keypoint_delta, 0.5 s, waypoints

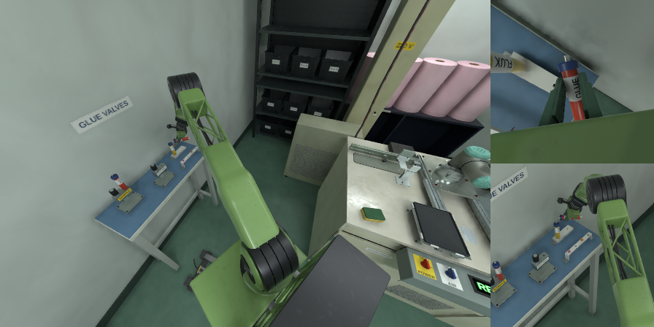R -529 810 1016, -45 89 7, -35 -25 90, 24. Base. Camera 877, 0 73 69, 100 0 0

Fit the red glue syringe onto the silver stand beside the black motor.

R545365430453455436451468425
